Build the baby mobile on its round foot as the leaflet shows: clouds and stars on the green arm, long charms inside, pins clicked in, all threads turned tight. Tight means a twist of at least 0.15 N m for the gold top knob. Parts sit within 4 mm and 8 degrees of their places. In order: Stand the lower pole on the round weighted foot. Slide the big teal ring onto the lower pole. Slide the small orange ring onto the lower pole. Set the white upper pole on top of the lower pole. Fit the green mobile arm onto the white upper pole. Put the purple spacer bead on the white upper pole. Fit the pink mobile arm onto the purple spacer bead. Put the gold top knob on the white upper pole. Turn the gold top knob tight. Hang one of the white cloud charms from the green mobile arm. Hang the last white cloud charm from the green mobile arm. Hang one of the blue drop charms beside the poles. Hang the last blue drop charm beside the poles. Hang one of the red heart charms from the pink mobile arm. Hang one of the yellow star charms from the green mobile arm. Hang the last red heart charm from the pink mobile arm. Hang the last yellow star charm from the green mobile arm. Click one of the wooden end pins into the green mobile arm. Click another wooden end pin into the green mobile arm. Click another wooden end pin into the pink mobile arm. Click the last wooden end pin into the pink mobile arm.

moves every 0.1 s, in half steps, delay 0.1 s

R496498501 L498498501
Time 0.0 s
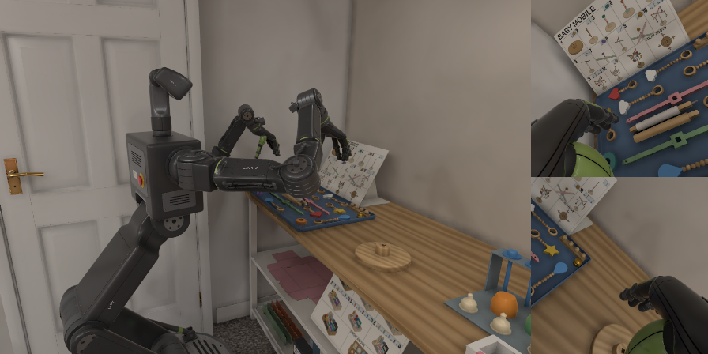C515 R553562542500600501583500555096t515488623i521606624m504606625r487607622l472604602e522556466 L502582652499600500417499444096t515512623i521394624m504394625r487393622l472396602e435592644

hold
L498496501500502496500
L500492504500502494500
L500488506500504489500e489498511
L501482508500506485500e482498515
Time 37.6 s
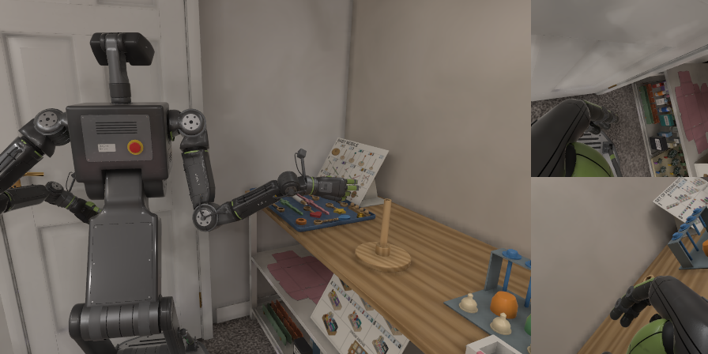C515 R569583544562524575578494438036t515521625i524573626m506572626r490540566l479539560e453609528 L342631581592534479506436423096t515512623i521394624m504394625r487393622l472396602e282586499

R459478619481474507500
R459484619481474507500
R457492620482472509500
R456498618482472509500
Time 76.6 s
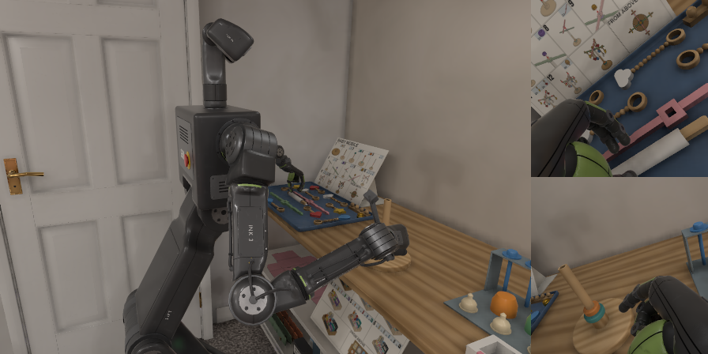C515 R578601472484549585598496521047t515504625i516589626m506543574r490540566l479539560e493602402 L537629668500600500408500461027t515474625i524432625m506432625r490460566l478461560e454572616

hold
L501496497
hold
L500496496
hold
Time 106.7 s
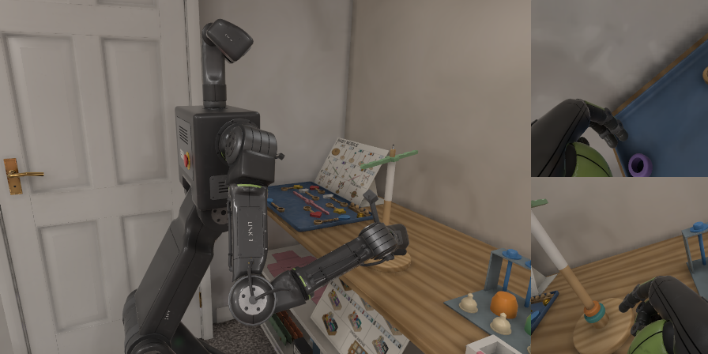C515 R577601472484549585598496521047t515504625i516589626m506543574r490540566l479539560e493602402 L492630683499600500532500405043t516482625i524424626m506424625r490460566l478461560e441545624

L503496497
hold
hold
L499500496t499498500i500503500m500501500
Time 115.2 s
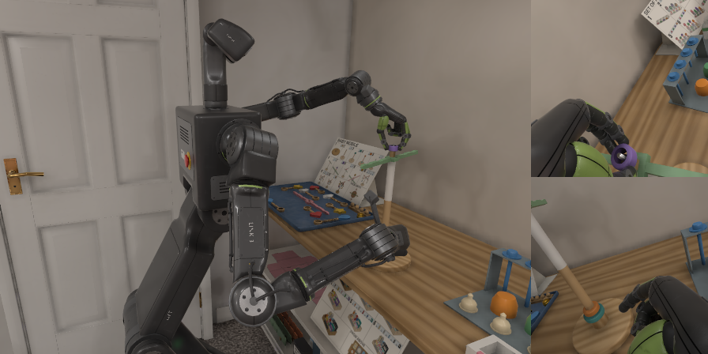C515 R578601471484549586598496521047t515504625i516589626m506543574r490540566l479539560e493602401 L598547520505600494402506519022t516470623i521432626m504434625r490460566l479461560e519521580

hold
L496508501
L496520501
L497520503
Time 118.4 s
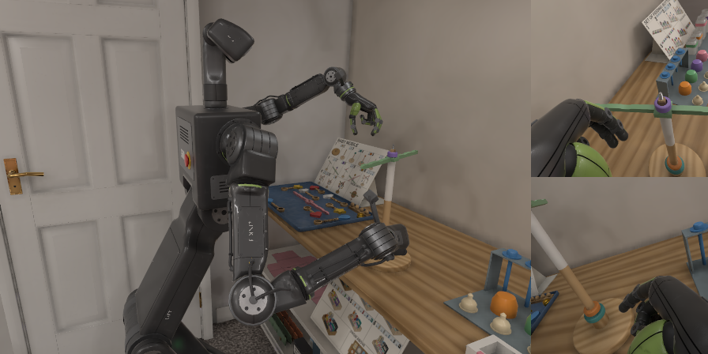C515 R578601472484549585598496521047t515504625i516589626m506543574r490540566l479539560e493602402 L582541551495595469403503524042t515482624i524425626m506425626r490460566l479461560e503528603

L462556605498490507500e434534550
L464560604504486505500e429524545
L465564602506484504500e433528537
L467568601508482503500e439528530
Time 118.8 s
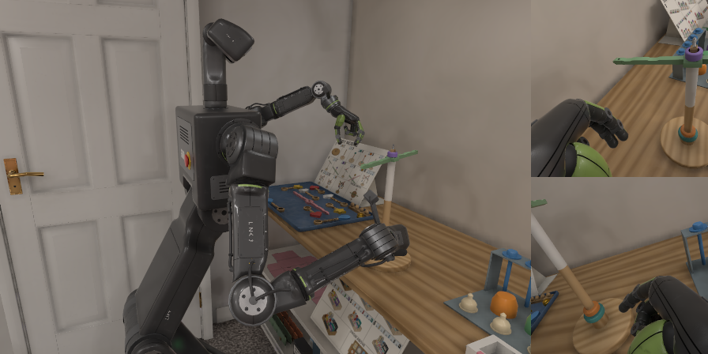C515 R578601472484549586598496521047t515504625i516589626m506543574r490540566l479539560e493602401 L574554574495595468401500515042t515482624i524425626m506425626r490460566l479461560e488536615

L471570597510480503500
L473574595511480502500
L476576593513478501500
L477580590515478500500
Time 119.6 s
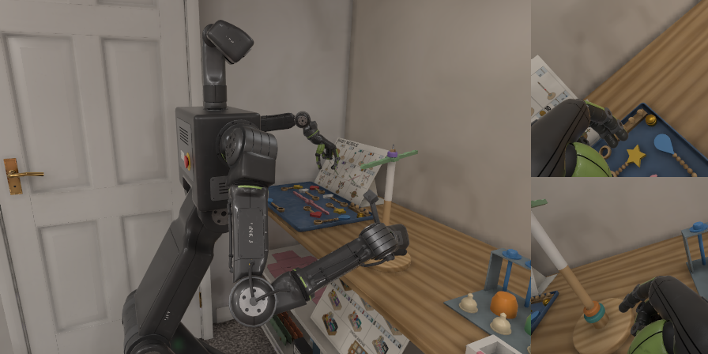C515 R578601472484549585598496521047t515504625i516589626m506543574r490540566l479539560e493602401 L564589615499599485401497483042t515482624i524425626m506425626r490460566l479461560e466547623

L473576590515482500500
L469578592513482501500
L469574592511484500500
L470574593511486500500
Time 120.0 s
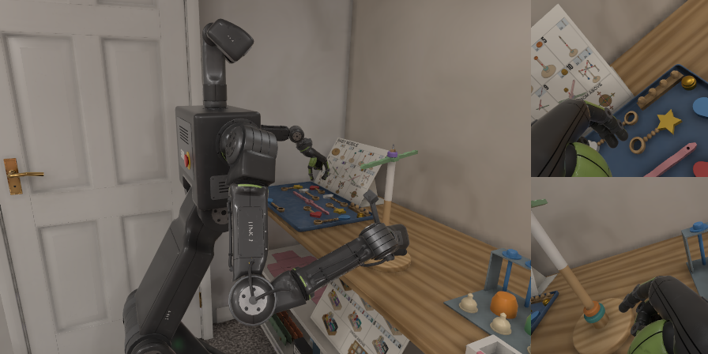C515 R578601472484549585598496521047t515504625i516589626m506543574r490540566l479539560e493602401 L558606636500600495405498469042t515482624i524425626m506425626r490460566l479461560e460551623

L475574583509488501500
L478576569506490500500
L487572537504494499500
L494562513e516520492
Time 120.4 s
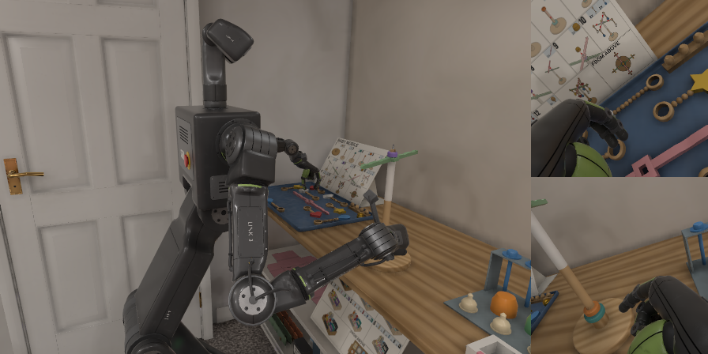C515 R578601472484549585598496521047t515504625i516589626m506543574r490540566l479539560e493602401 L553623653499600500408499462042t515482624i524425626m506425626r490460566l479461560e460556622

L499534498
L499506498
hold
hold
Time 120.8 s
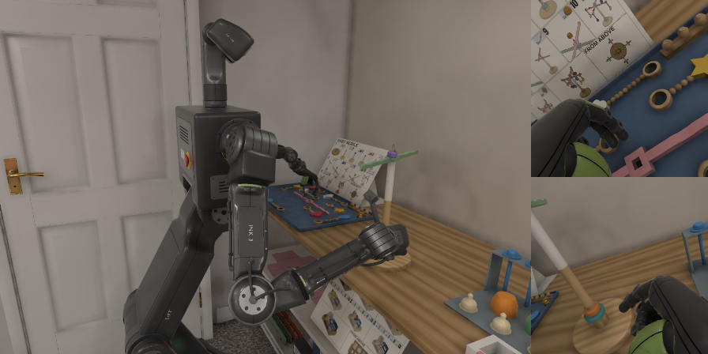C515 R578601472484549585598496521047t515504625i516589626m506543574r490540566l479539560e493602401 L553630654500600500408500461042t515482624i524425626m506425626r490460566l479461560e462559620

hold
hold
L501498497
L502496495
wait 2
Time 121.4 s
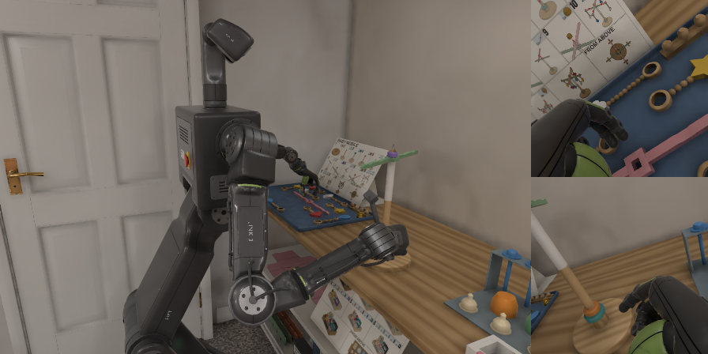C515 R578601472484549585598496521047t515504625i516589626m506543574r490540566l479539560e493602402 L553630653500600500408500461042t515482624i524425626m506425626r490460566l479461560e462559620

hold
L500518500501498502500
L500536500
L499540498
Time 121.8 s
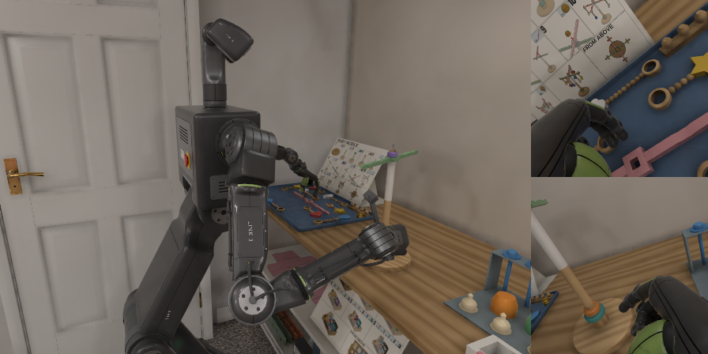C515 R577601472484549585598496521047t515504625i516589626m506543574r490540566l479539560e493602402 L553633654499600500408499461042t515482624i524425626m506425626r490460566l479461560e463560620

L498532501
L499518498
L497504499
hold
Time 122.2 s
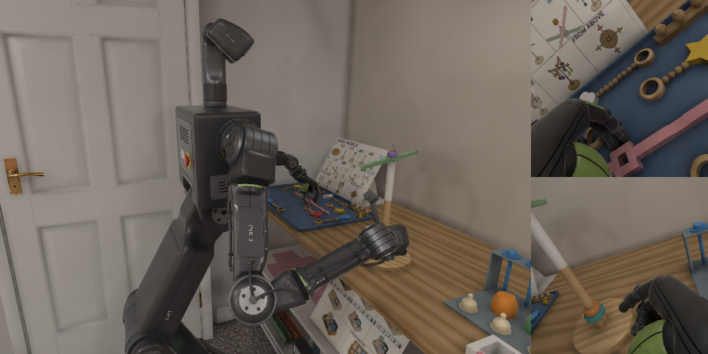C515 R578601472484549585598496521047t515504625i516589626m506543574r490540566l479539560e493602402 L553639654499600500408499461042t515482624i524425626m506425626r490460566l479461560e465563618

hold
Lt501492500i497507500m498507500
Lt501490500i497511500m498511500
hold
Lt500494500m500506499
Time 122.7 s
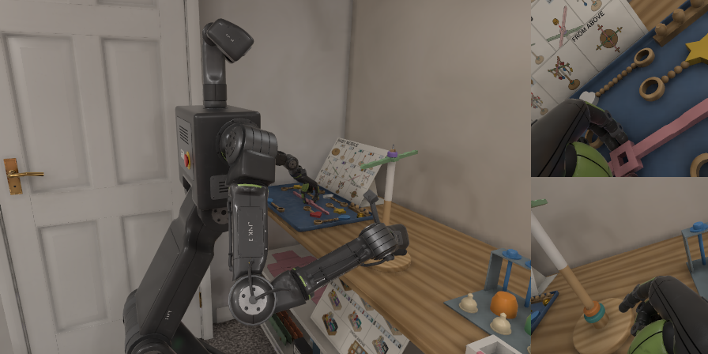C515 R578601472484549585598496521047t515504625i516589626m506543574r490540566l479539560e493602402 L553639654499600500408499461030t516476625i521431626m504431626r490460566l479461560e465563618

Lt501490499i500507499m500507498
Lt501485498i500509498m500509497
Lt502482496i500511496m500511495
Lt502478494i500511496m500512494
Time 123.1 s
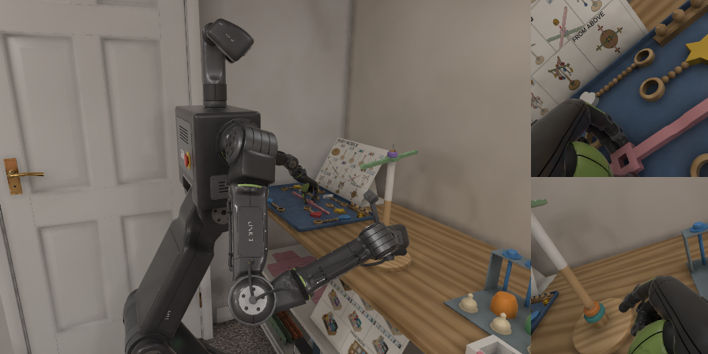C515 R578601472484549585598496521047t515504625i516589626m506543574r490540566l479539560e493602402 L553639654499600500408499461027t516476626i521433626m504433626r490460566l479461560e465563618

Lt502476493i499512496m500512494
Lt501475492i499513496m501512494
hold
hold
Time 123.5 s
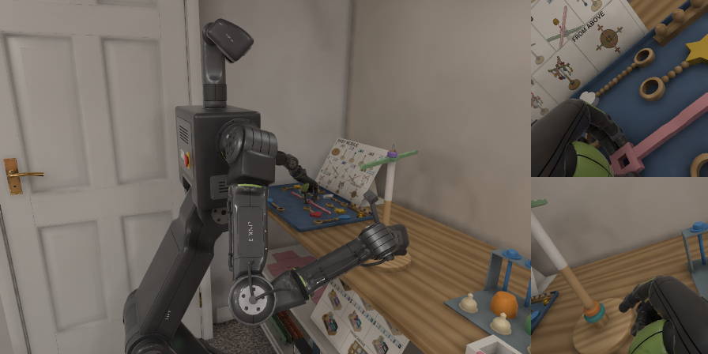C515 R578601472484549585598496521047t515504625i516589626m506543574r490540566l479539560e493602402 L553639654499600500408499461026t517476625i521434625m503435625r490460566l479461560e465563618

L499466498
L498432494
L497402482500494500500
L494388464501490504500
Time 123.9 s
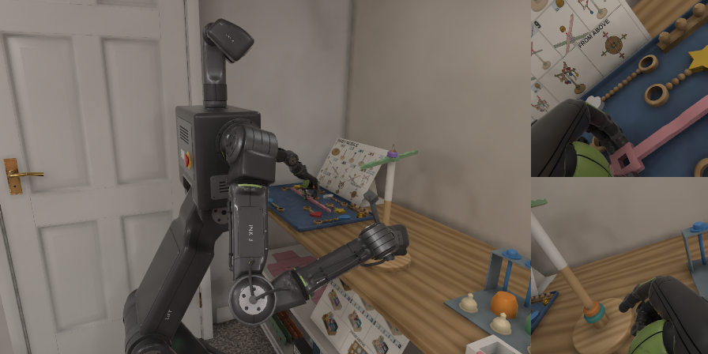C515 R578601472484549585598496521047t515504625i516589626m506543574r490540566l479539560e493602402 L553632654499600500408499461026t517476625i521434625m504435624r490460566l479461560e463560620

L492382447500486506500
L492384435501482508500e485454512
L491386428502480510500e499456509
L492384426500480511500
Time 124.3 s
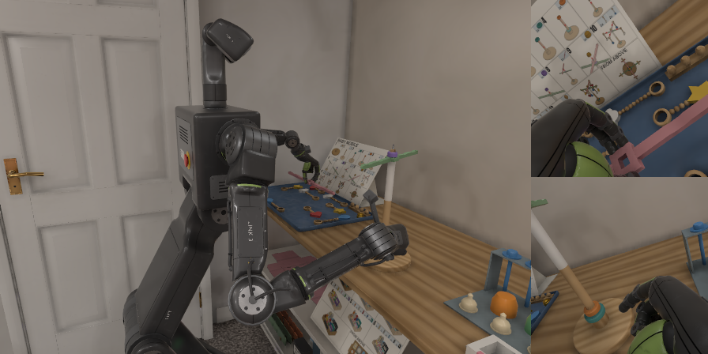C515 R577601472484549585598496521047t515504625i516589626m506543574r490540566l479539560e493602402 L552608643495600501413497451026t517476625i521434625m504435624r490460566l479461560e457550623

L492384426499482509500
L493384428501482508500
L493386428502480510500
L493386428502480510500
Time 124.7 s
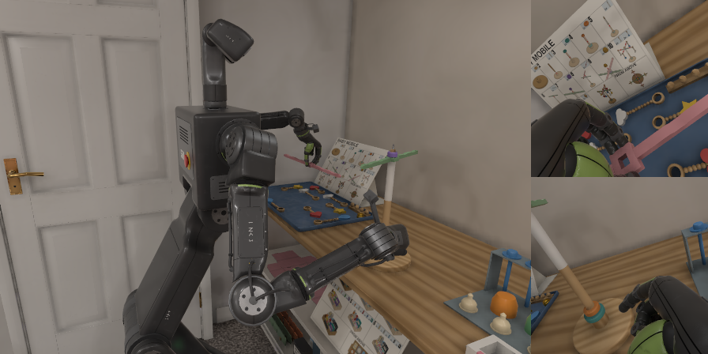C515 R578601472484549585598496521047t515504625i516589626m506543574r490540566l479539560e493602401 L550583628490599502421493439026t517476625i521434625m504435624r490460566l479461560e460543624

L495384427504482509500e564452488
L495382427504482509500e568440482
Re500502500 L495384427504482509500e563418475
L495384427506480509500e554396468
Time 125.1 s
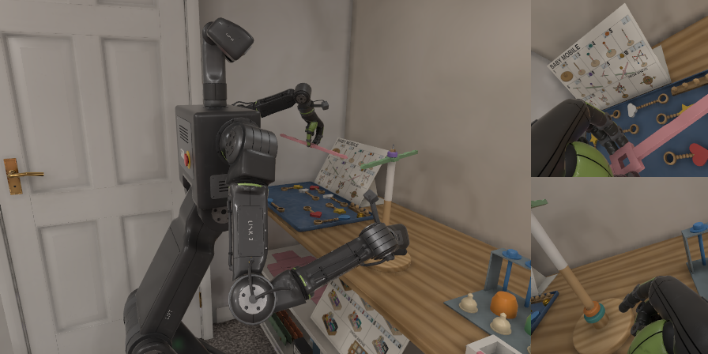C515 R578600472484549585598496521047t515504625i516589626m506543574r490540566l479539560e493601402 L548559613484599502431490428026t517476625i521434625m504435624r490460566l479461560e472533622

L493384428507480508500e543380457
L494382425507480506500e531362443
L496392418505480502500e521366432
L498402413503482497500e513380424
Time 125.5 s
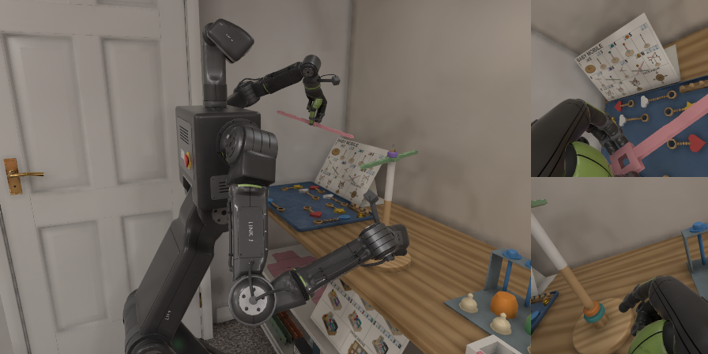C515 R578601472484549585598496521047t515504625i516589626m506543574r490540566l479539560e493602402 L548535598478597504443491418026t517476625i521434625m504435624r490460566l479461560e481508613

L500426418502486493500e507406431
L499450432501488491500e503430443
L498474462e500462468
L498490490
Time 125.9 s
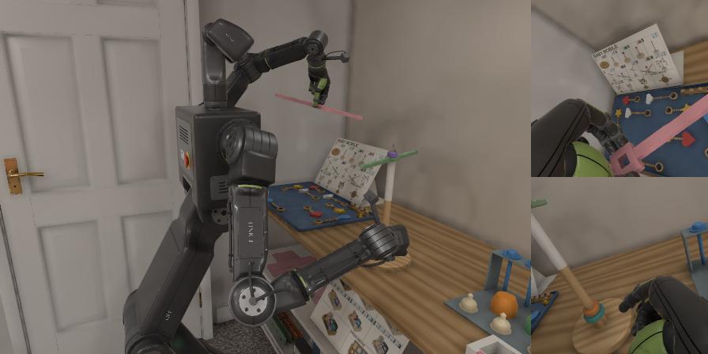C515 R578601471484549586598496521047t515504625i516589626m506543574r490540566l479539560e493602402 L548518580482598504453495412026t517476625i521434625m504435624r490460566l479461560e483486598

hold
hold
hold
hold
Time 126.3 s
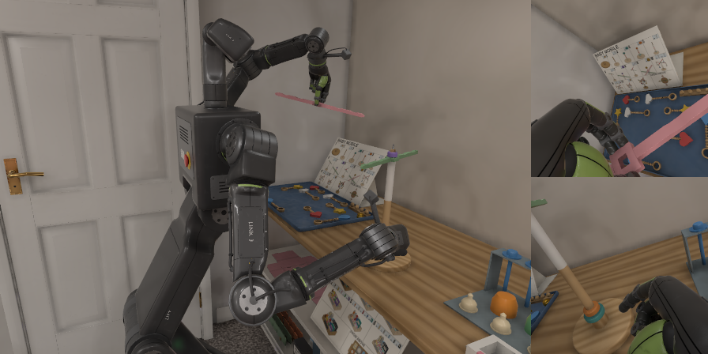C515 R578601472484549585598496521047t515504625i516589626m506543574r490540566l479539560e493602402 L548517579482598504454495411026t517476625i521434625m504435624r490460566l479461560e483485597

L496498500
L494498500
hold
hold
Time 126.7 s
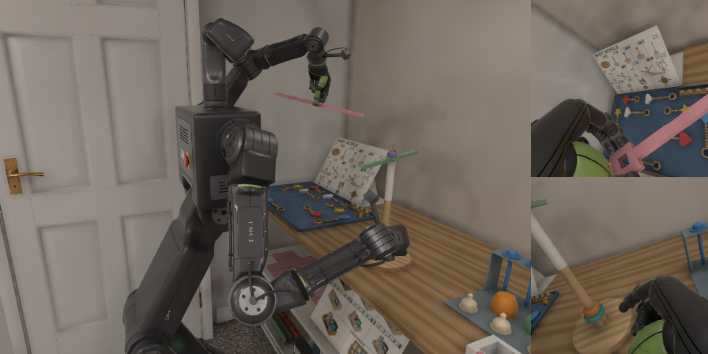C515 R578601472484549586598496521047t515504625i516589626m506543574r490540566l479539560e493602402 L548517579482598504454495411026t517476625i521434625m504435624r490460566l479461560e483485597

hold
B502497496
B508487485
B516474471
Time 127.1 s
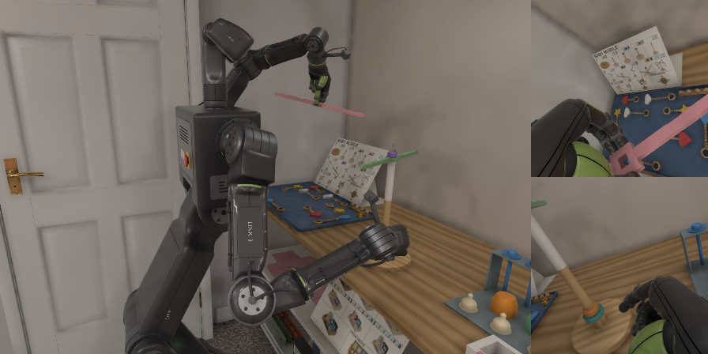C515 R578600470485549586598496520047t515504625i516589626m506543574r490540566l479539560e493602401 L549517578483598503453495412026t517476625i521434625m504435624r490460566l479461560e483485597

B523462458
B527454449
B528452445
B527454447
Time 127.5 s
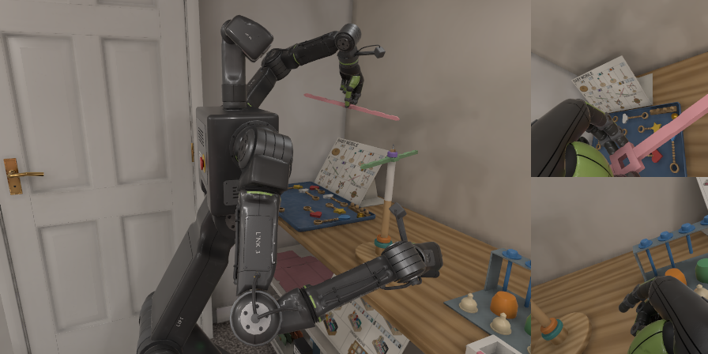C515 R591601442496549587600496507047t515504625i516589626m506543574r490540566l479539560e496602388 L576517552483598506442495419026t517476625i521434625m504435624r490460566l479461560e510485582

B523460455
B517471467
B510484481
hold
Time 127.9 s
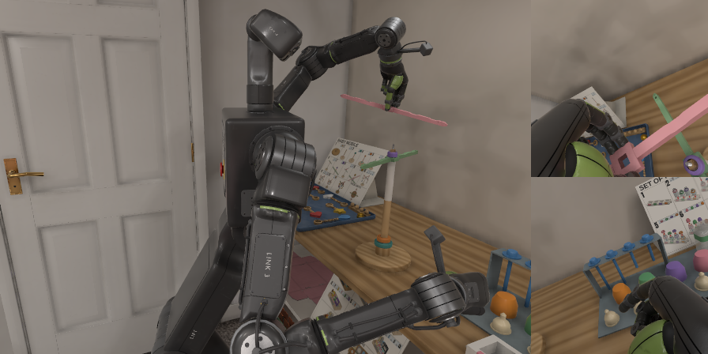C515 R598601415507549587600496494047t515504625i516589626m506543574r490540566l479539560e497602371 L597517526484598509432495427026t517476625i521434625m504435624r490460566l479461560e537485564

L494500513
hold
hold
hold
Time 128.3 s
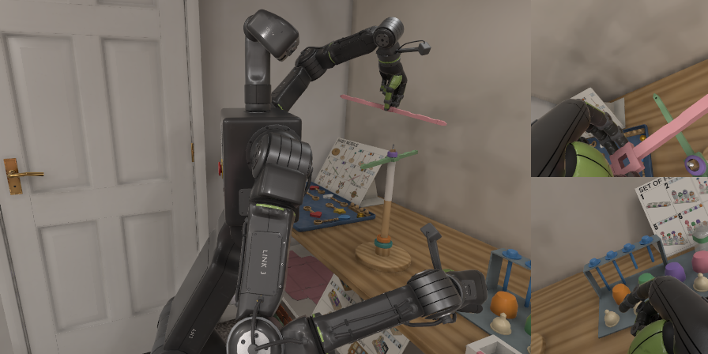C515 R597600417507550587600496494047t515504625i516589626m506543574r490540566l479539560e497602370 L596517528484598508432495427026t517476625i521434625m504435624r490460566l479461560e539485562

hold
hold
hold
hold
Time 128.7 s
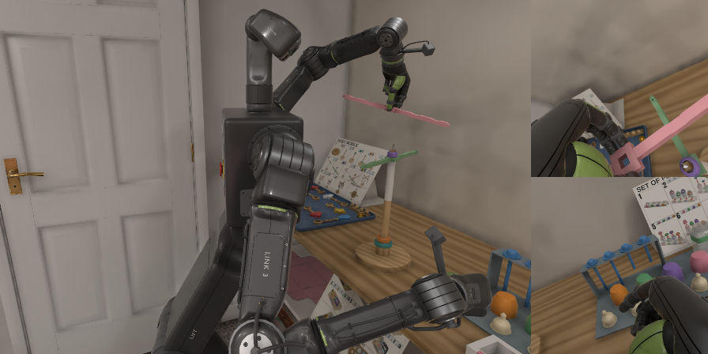C515 R598601415507549587600496494047t515504625i516589626m506543574r490540566l479539560e497602370 L598517526484598508432495427026t517476625i521434625m504435624r490460566l479461560e539485561

hold
L512526491493506488500e490502513
L522554480486512475500e487510527
L507570474489508477500e496520527
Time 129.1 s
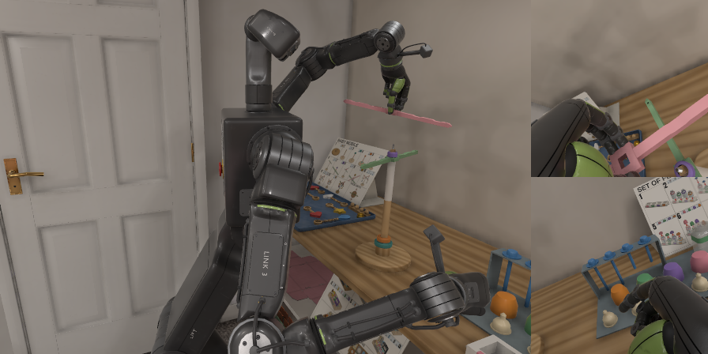C515 R598601415507549587600496494047t515504625i516589626m506543574r490540566l479539560e497602370 L599522525490599505429497429026t517476625i521434625m504435624r490460566l479461560e538485562

L489576472492504486500e505522519
L486566482495502493500
L493550492
L496526500
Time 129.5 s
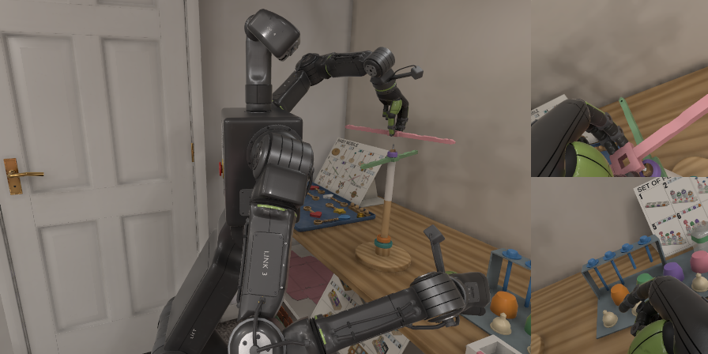C515 R598601416507549587600496494047t515504625i516589626m506543574r490540566l479539560e497602370 L599537520500600501427500432026t517476625i521434625m504435624r490460566l479461560e539489567

hold
L496498501
hold
L498500501498502501500
L500510504493506503500
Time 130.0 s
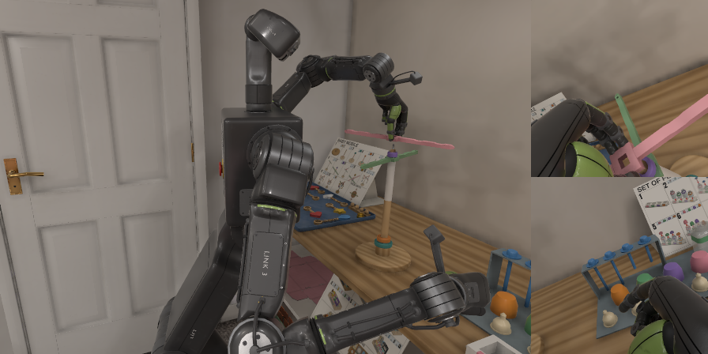C515 R598601415507549587600496494047t515504625i516589626m506543574r490540566l479539560e497602370 L599539520500600500427500432026t517476625i521434625m504435624r490460566l479461560e539491568

L500522506489512504500
L498526507491510504500
L498524505494506502500
L498518501
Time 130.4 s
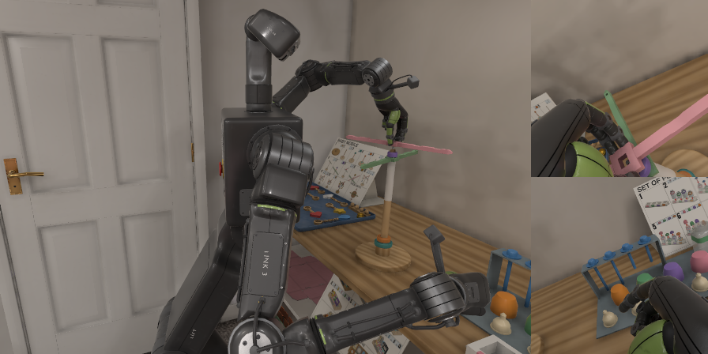C515 R598601416507549587600496494047t515504625i516589626m506543574r490540566l479539560e497602370 L599544521497600494423494437026t517476625i521434625m504435624r490460566l479461560e539495572

L497514499
L497512499
L498510501
L497506503
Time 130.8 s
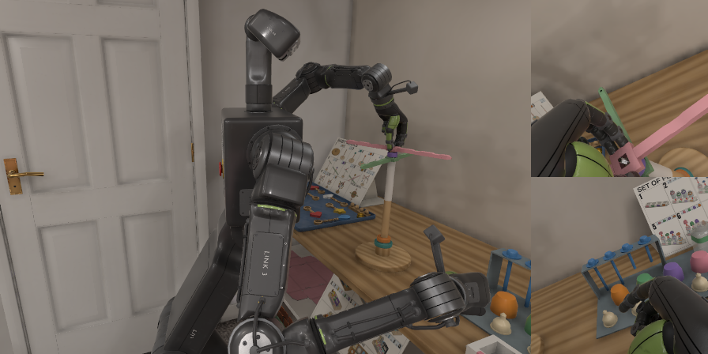C515 R598601415507549587600496494047t515504625i516589626m506543574r490540566l479539560e497602370 L599547520496600494422493437026t517476625i521434625m504435624r490460566l479461560e540496573

hold
hold
hold
Lt498496499i500501500m500500501
Lt499499500
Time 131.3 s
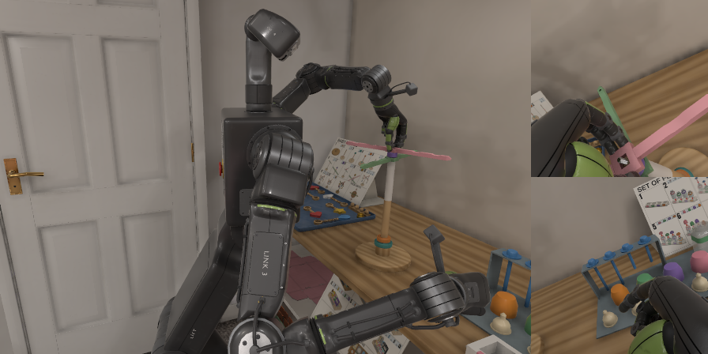C515 R598601416507549587600496494047t515504625i516589626m506543574r490540566l479539560e497602370 L599548521497600494422493437026t517476625i521434625m504435624r490460566l479461560e540497573

Lt500501500i500499500m500499500
Lt501502500i500497500m500498499
Lt501504500i500495500m500496499
Lt499506499i501491500m501491500
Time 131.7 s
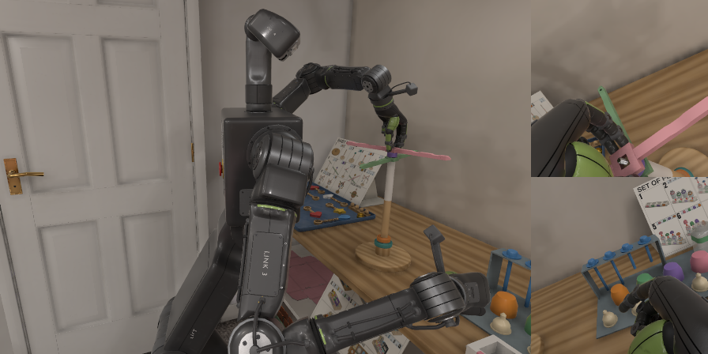C515 R598601415507549587600496494047t515504625i516589626m506543574r490540566l479539560e497602370 L599548521496600494422493437031t517479625i521432625m504433625r490460566l479461560e540497573

Lt498504499i502494500m502493501
Lt498501499i502497500
Lt499499500
L498490501i501500500
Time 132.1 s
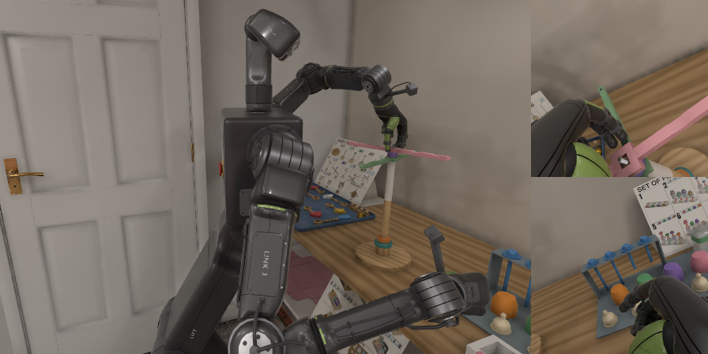C515 R598601415507549587600496494047t515504625i516589626m506543574r490540566l479539560e497602370 L599548520496600494422493437043t516483624i523425625m506425625r490460566l479461560e540497573

L499464503
L500436511e481476497
L502418533503502497500e470474505
L503424563508502493500t499499500e461488522
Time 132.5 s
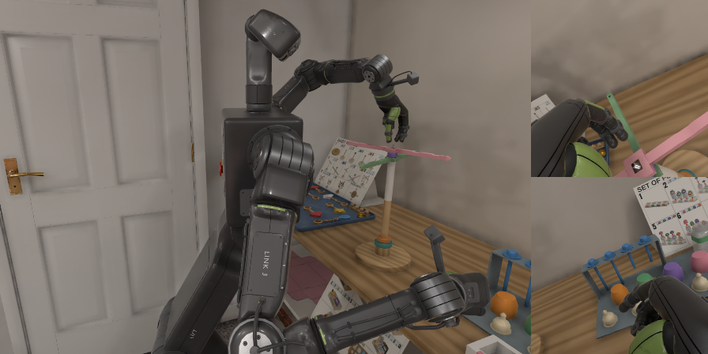C515 R598601415507549587600496494047t515504625i516589626m506543574r490540566l479539560e497602370 L600539522497600494422494437043t516483625i524425626m506425625r490460566l479461560e538494572

L506454598511502489500e453510544
L510492623513500489500e449532556
L512526629511496489500e452546558
L513552620509490490500e460552550
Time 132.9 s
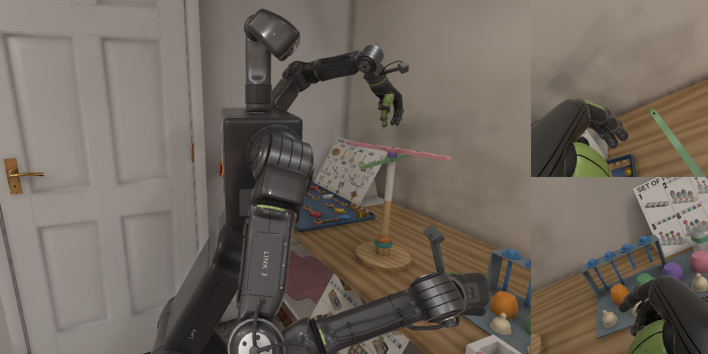C515 R598601415507549587600496494047t515504625i516589626m506543574r490540566l479539560e497602370 L602532544504600502422504438042t515482625i524425626m506425625r490460566l479461560e528496580

L514570608506484493500e471552541
L515580599504480494500e480550531
L515590593502474495500e490546523
L512598586501468497500
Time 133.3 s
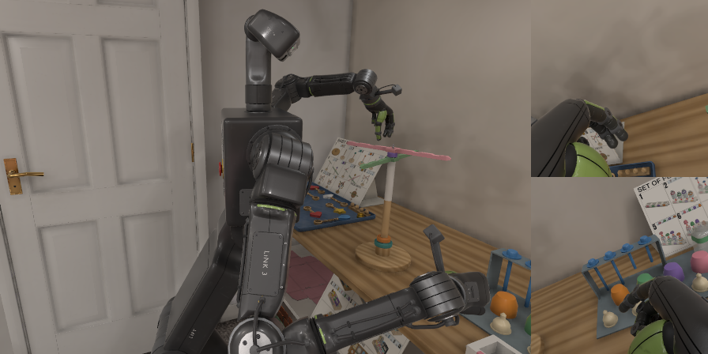C515 R598601416507549587600496494047t515504625i516589626m506543574r490540566l479539560e497602370 L606548568508599506431510429042t515482625i524425626m506425625r490460566l479461560e521507590

L509604578499462498500
L507608572497458499500
L502612566497452499500e530532495
L495616560496446501500e539530489
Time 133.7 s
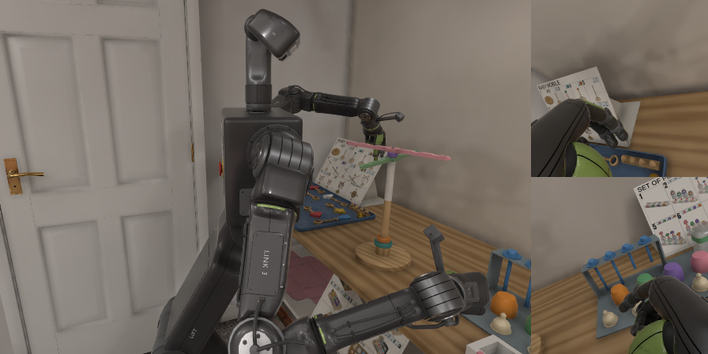C515 R598601416507549587600496494047t515504625i516589626m506543574r490540566l479539560e497602370 L608572585506600507455509411042t515482625i524425626m506425625r490460566l479461560e523516592

L491616555494444502500e544534485
L488618552494442502500
L483618550494440502500
L480618547492442501500
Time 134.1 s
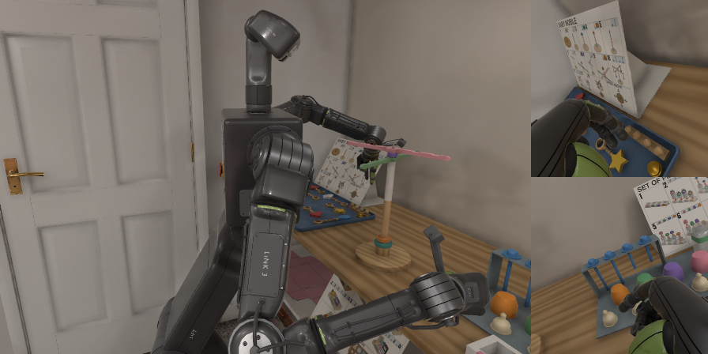C515 R598601416507549587600496494047t515504625i516589626m506543574r490540566l479539560e497602370 L606598597502600505496505400042t515482625i524425626m506425625r490460566l479461560e533524589

L482616541494448500500e545560474
L485606532496458501500e541556469
L491588514498478501500
L495566504
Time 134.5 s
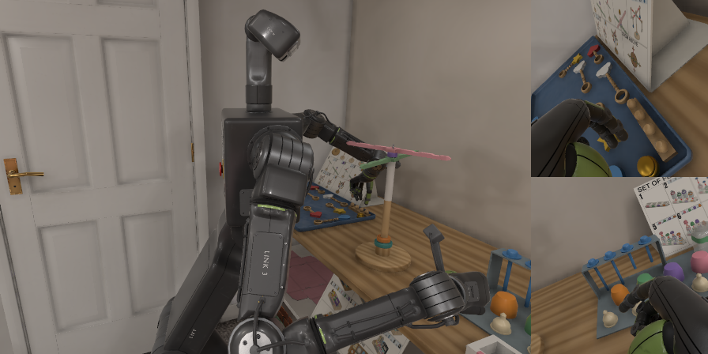C515 R598601416507549587600496494047t515504625i516589626m506543574r490540566l479539560e497602370 L603623606499600501531501405042t515482625i524425626m506425625r490460566l479461560e542537584

L497532499500498500500
hold
hold
hold
hold
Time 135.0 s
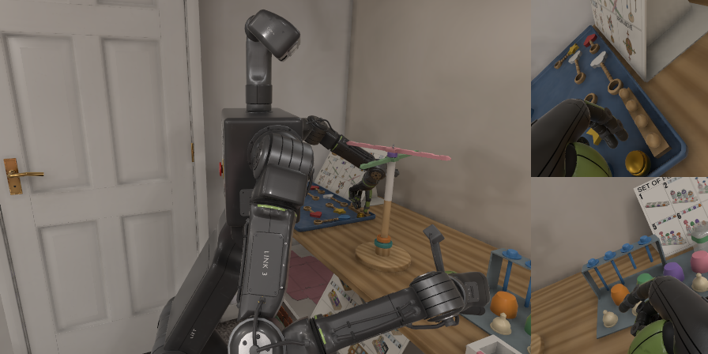C515 R598601416507549587600496494047t515504625i516589626m506543574r490540566l479539560e497602370 L603630606499600500532500405042t515482625i524425626m506425625r490460566l479461560e544543581

hold
L500498500
hold
hold
L499496498
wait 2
L497506503500496500500
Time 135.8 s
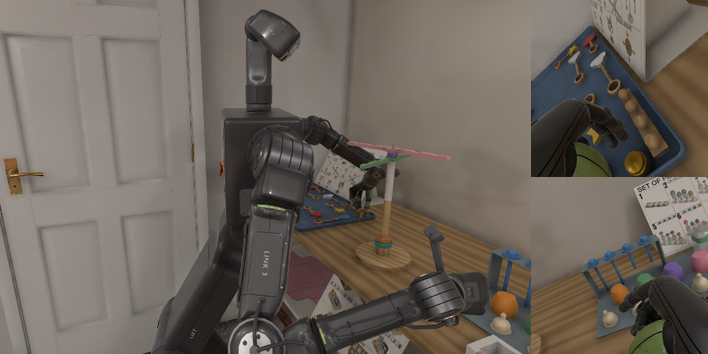C515 R598601416507549587600496494047t515504625i516589626m506543574r490540566l479539560e497602370 L603630606499600500532500405042t515482625i524425626m506425625r490460566l479461560e545543581

L494518507500488500500
L494524507500488500500
L495522504
L494514507
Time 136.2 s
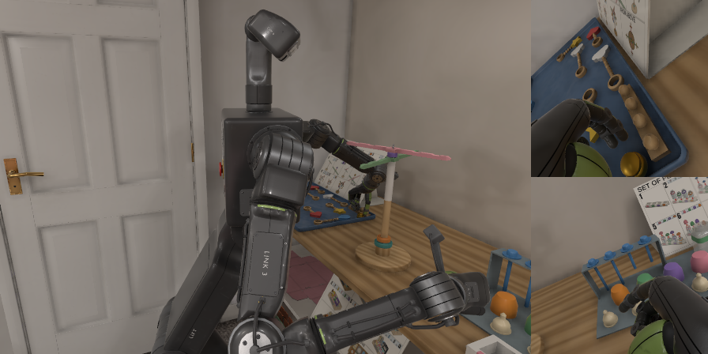C515 R598601416507549587600496494047t515504625i516589626m506543574r490540566l479539560e497602370 L602634607499600500538501408042t515482625i524425626m506425625r490460566l479461560e546546579

L494504511
L492502514
L491506516t501498499
L492510514t501495499
